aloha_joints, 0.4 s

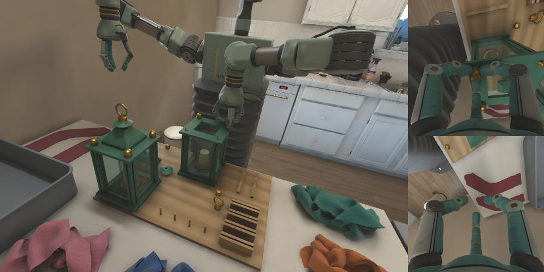R joints 144 66 -123 115 -107 122 -121, 370 -372 360, 0 0 -100, 55 -83 0, 34, tips 0 -25 146, 22 13 146, -22 13 146. L joints 104 21 -99 136 -111 94 105, 308 59 208, 0 0 -100, 94 35 0, 16, tips 0 16 132, 14 -8 132, -14 -7 132. Torso joints 392. Base. Camera 963 186 530, -83 -27 -50, -36 93 9
[1.823, 0.374, -1.724, 2.371, -1.940, 1.634, 1.835, 0.11, 0.000, 0.016, 0.132, 0.014, -0.008, 0.132, -0.014, -0.007, 0.132, 2.522, 1.160, -2.138, 2.008, -1.862, 2.133, -2.115, 0.24, 0.000, -0.025, 0.146, 0.022, 0.013, 0.146, -0.022, 0.013, 0.146, 0.392, 0.000, 0.000, 0.000]

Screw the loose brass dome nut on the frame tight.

[1.911, 0.362, -1.816, 2.376, -1.873, 1.503, 0.870, 0.00, 0.000, 0.011, 0.129, 0.007, -0.003, 0.127, -0.006, -0.004, 0.127, 2.521, 1.159, -2.137, 2.008, -1.861, 2.132, -2.113, 0.24, 0.000, -0.025, 0.146, 0.022, 0.013, 0.146, -0.022, 0.013, 0.146, 0.392, 0.000, 0.000, 0.000]
